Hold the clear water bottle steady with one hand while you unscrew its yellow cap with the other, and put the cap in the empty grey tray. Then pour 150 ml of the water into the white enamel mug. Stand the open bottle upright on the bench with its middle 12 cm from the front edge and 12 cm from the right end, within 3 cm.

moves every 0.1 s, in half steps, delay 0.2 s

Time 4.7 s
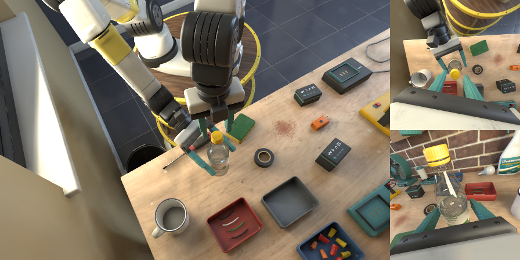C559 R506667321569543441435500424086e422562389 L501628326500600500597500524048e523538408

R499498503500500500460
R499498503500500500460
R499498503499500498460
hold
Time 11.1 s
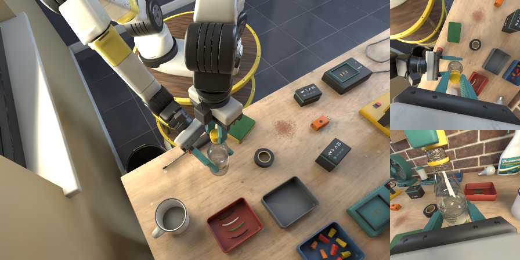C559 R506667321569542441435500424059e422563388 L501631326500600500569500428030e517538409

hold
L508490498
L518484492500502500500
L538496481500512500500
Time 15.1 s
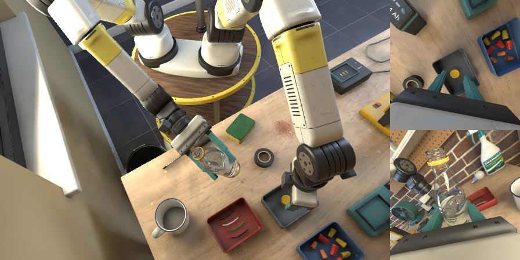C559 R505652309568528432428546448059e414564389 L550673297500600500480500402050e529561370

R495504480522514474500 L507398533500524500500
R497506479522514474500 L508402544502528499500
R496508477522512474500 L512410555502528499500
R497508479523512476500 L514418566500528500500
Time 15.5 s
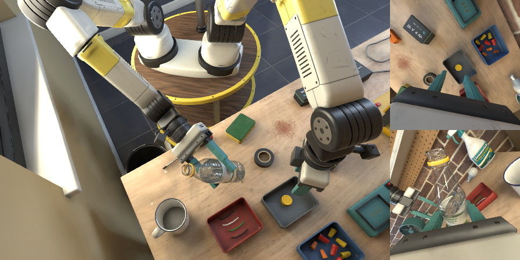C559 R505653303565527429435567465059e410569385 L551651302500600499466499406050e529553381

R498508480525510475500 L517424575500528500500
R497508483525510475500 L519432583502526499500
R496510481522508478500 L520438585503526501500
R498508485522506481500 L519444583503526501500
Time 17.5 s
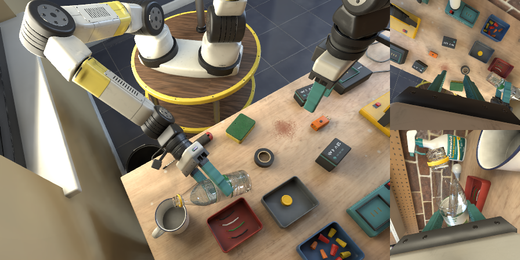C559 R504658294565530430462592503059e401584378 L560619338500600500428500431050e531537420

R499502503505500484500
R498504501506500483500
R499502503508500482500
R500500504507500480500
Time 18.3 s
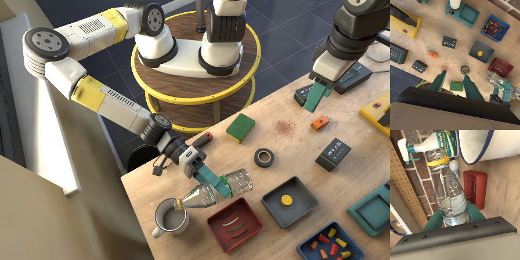C559 R505660294571521432483598512059e391599376 L560619338500600500428500431050e531537420

R499488503504500491500e493512499
R499494503503500496500
R499494503
R499494503499500498500
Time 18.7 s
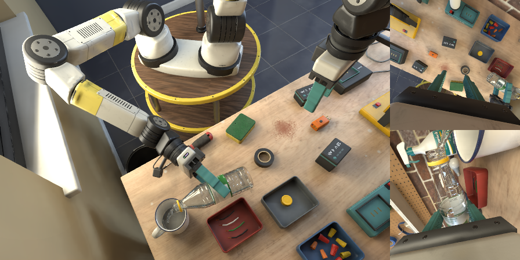C559 R505658294573517433491598516059e387604376 L560619338500600500428500431050e531537420

R499494503501500497500
R499496503501500497500
R499494503
R499494503499500498500
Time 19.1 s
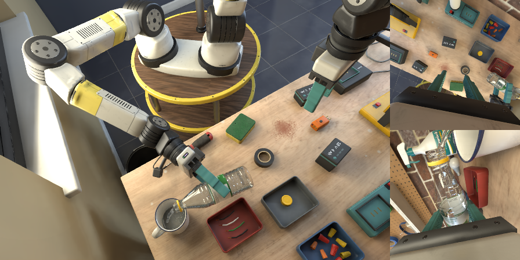C559 R505658294573516433493598516059e387605376 L560619338500600500428500431050e531537420

R499494503501500497500
hold
R499494503501500497500
hold
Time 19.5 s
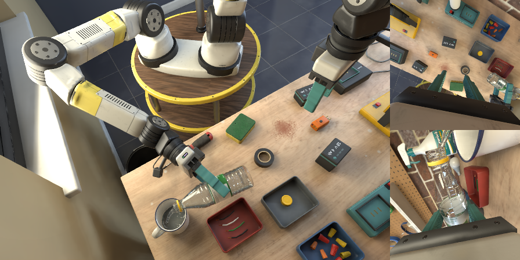C559 R505657294573515433494598516059e386606376 L560619338500600500428500431050e531537420

R499496503
R499496503501500497500
R499494503
hold
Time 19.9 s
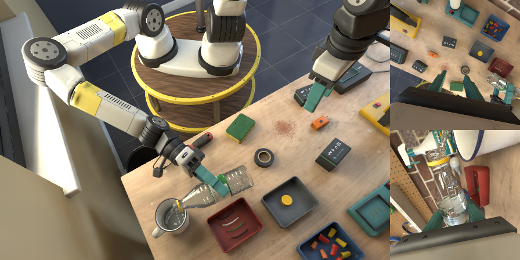C559 R505657294573515434495598517059e386606376 L560619338500600500428500431050e531537420

hold
R499496503501500497500
R499494503
R498494501501500497500
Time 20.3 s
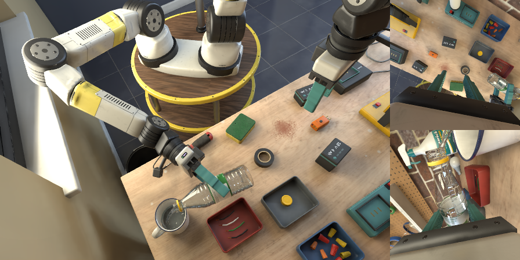C559 R505656294573514434496598517059e386607376 L560619338500600500428500431050e531537420

R499494503
hold
R499494503501500497500
hold
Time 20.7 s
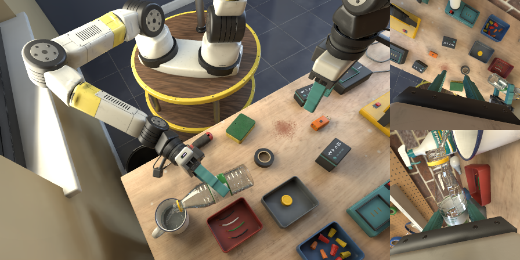C559 R505656294574514434498598518059e385608376 L560619338500600500428500431050e531537420

R498496501
hold
R499504503497500506500
R499514503494500515500
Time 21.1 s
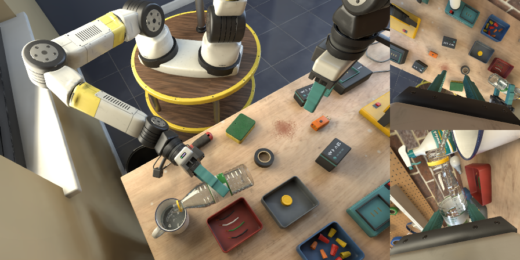C559 R505655294574513434499598519059e384608376 L560619338500600500428500431050e531537420

R499520503491500521500
R497520504490500526500
R497508502487500530500
R498494501487500530500
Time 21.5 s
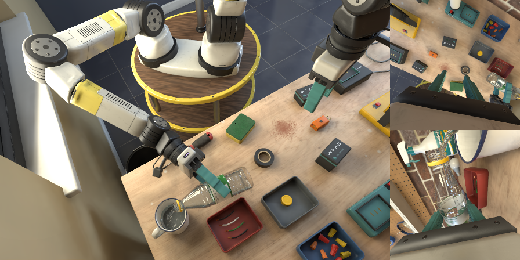C559 R505659294572518433487598513059e388604376 L560619338500600500428500431050e531537420

R498488501489502529500
R497486502489502529500
R497484502489500529500
R497482502489500529500
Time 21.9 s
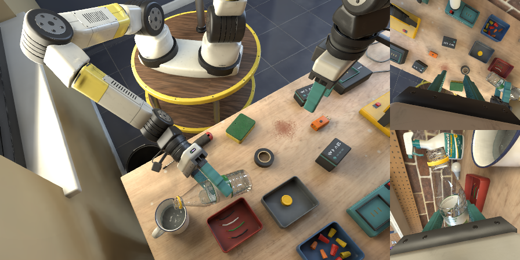C559 R504659294566528431465594504059e398588377 L560619338500600500428500431050e531537420

R497482502489500529500
R497484502488500527500
R497488502489502522500
R498492501494502515500
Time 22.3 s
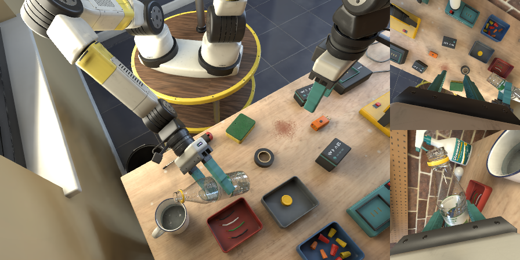C559 R504655294560536428445583496059e410573382 L560619338500600500428500431050e531537420

R498496501498500508500
hold
hold
hold
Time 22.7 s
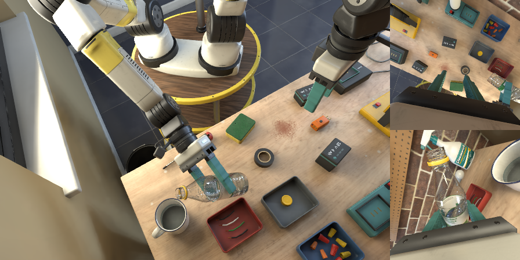C559 R503654293555539426437577493059e417567385 L560619338500600500428500431050e531537420

hold
hold
hold
hold
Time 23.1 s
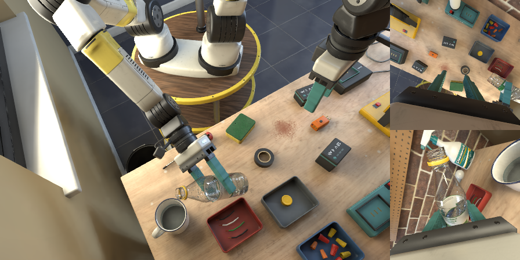C559 R504654293555539426437577493059e417567385 L560619338500600500428500431050e531537420

hold
hold
hold
hold
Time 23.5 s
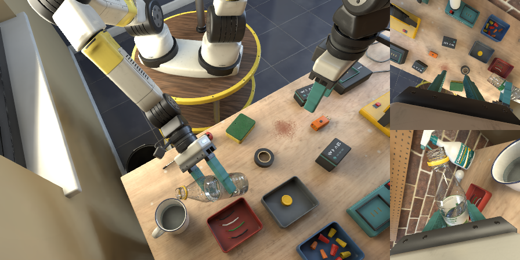C559 R504654293555539426437577493059e417567385 L560619338500600500428500431050e531537420

hold
hold
R491496505497500502500
R483496507494498506500
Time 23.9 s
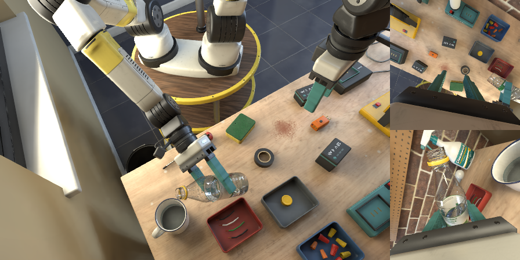C559 R504655293555539426437577493059e417567385 L560619338500600500428500431050e531537420

R473494508489496513500
R462494510485494518500
R452494513483492523500
R448494513481490527500
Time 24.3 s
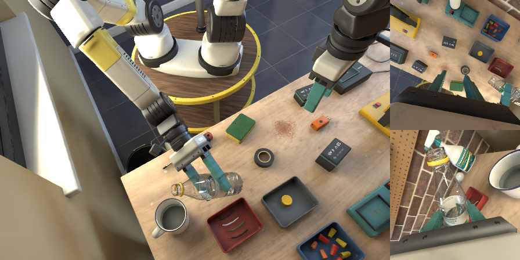C559 R499654294554538425432572487059e417566387 L560619338500600500428500431050e531537420

R448494513481490527500
R448494513481490527500
R446494514481490527500
R446494514481488527500
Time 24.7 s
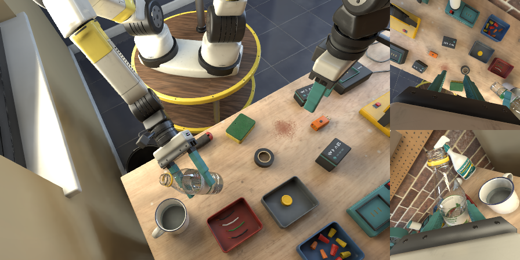C559 R488653297552538424420554472059e414561392 L560619338500600500428500431050e531537420

R446494514483488528500
R446496514484488529500
R448500513484488529500
R450506512484488529500
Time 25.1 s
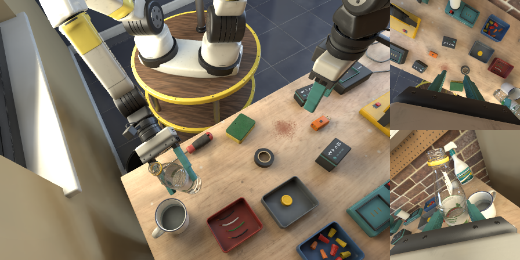C559 R476652300551539423414531459059e411558397 L560619338500600500428500431050e531537420

R452518513486488528500
R458528512488488527500
R471542509492492518500
R481548506
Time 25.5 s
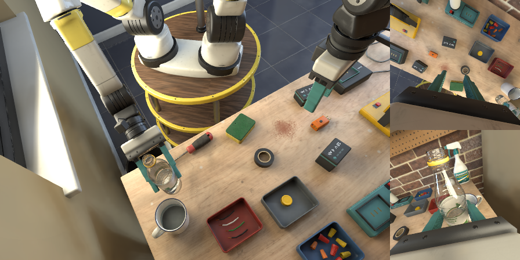C559 R466656302549541423414506449059e409556401 L560619338500600500428500431050e531537420

R491540505
R497526504
R499514503
R499506503
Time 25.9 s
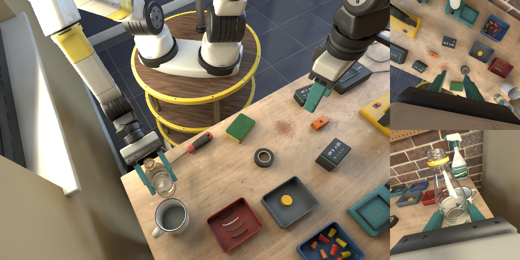C559 R462665303549542424416500446059e407560396 L560619338500600500428500431050e531537420

R499502503
hold
hold
R498498501498500501537
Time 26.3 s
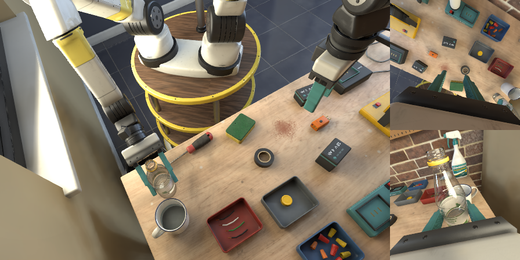C559 R462667303549542423415500447059e407562394 L560619338500600500428500431050e531537420

hold
R499498503500500500500
hold
hold
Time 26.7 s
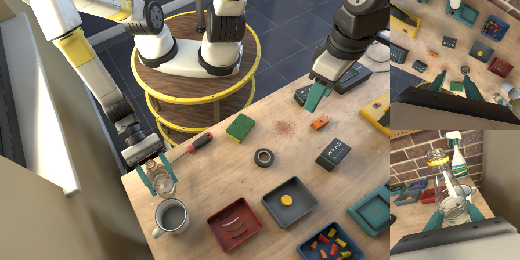C559 R462667303548542423415500447061e407562394 L560619338500600500428500431050e531537420

hold
R499498503
R494494510
R487490521
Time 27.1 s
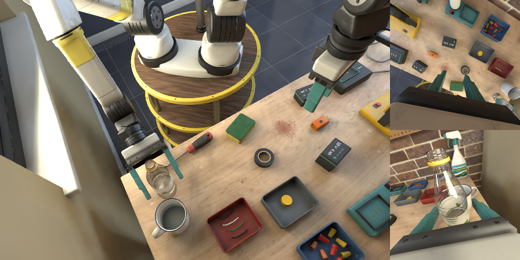C559 R462667303548542423415500447096e407562394 L560619338500600500428500431050e531537420

R477482536
R469476552503500501500
R462468563505500504500
R457464567507500505500
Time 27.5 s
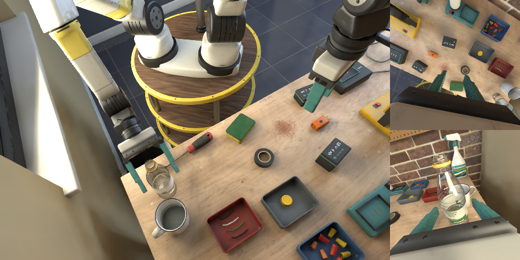C559 R459664308548542423415500447096e406559398 L560619338500600500428500431050e531537420

R460466564507500505500
R465470556506498503500
R475478541505498502500
R484486525504500503500
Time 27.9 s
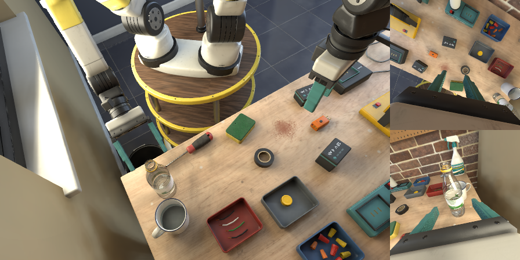C559 R450657322546548425415499447096e405549414 L560619338500600500428500430050e531537420

R493492513
hold
hold
hold
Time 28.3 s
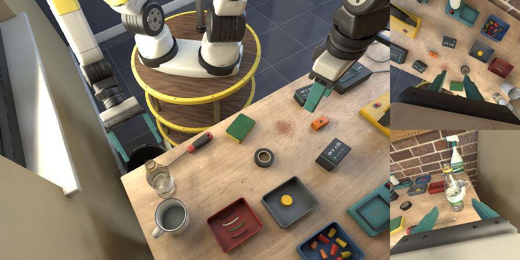C559 R447654327546550427415500447096e405545422 L560619338500600500428500431050e531537420

hold
hold
hold
hold
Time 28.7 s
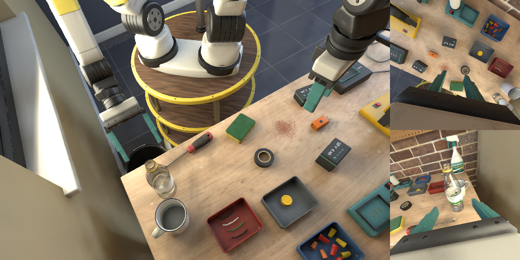C559 R447654327546550427415500447096e405545423 L560619338500600500428500431050e531537420

hold
hold
hold
hold
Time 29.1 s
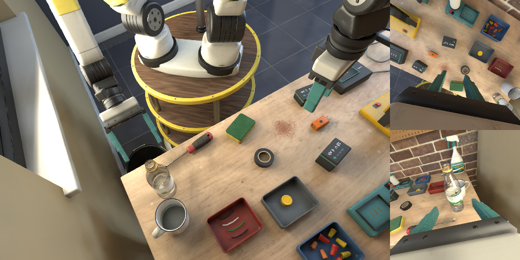C559 R447654327546550427415500447096e405545423 L560619338500600500428500431050e531537420

hold
hold
hold
hold
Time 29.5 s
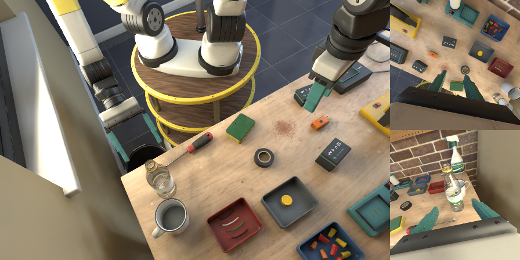C559 R447654327546550427415500447096e405545423 L560619338500600500428500431050e531537420

hold
hold
hold
hold
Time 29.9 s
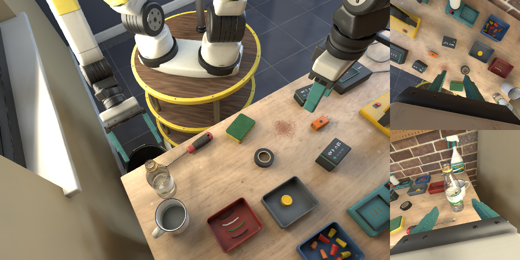C559 R447654327546550427415500447096e405545423 L560619338500600500428500431050e531537420

done
